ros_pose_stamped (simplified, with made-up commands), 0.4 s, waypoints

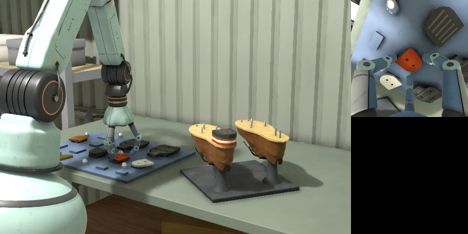R 359 99 823, 1 0 -100, 99 15 1, 63, tips 0 -40 146, 35 20 146, -34 20 147. Base. Camera -780 -982 1295, 78 59 -23, 60 -80 -1
pose: {position: {x: 0.3590, y: 0.0993, z: 0.8227}, orientation: {x: 0.651, y: 0.759, z: 0.005, w: 0.003}}
gripper: {position: 0.0633}
thumb: {thumb_x: 0.0000, thumb_y: -0.0397, thumb_z: 0.1463}
index: {index_x: 0.0347, index_y: 0.0201, index_z: 0.1464}
middle: {middle_x: -0.0339, middle_y: 0.0196, middle_z: 0.1465}
base: {forward: 0.0000, left: 0.0000, turn_left: 0.000}

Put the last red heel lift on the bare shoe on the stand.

pose: {position: {x: 0.3586, y: 0.0993, z: 0.8089}, orientation: {x: 0.651, y: 0.759, z: 0.005, w: 0.004}}
gripper: {position: 0.0635}
thumb: {thumb_x: 0.0000, thumb_y: -0.0401, thumb_z: 0.1471}
index: {index_x: 0.0349, index_y: 0.0203, index_z: 0.1464}
middle: {middle_x: -0.0341, middle_y: 0.0197, middle_z: 0.1465}
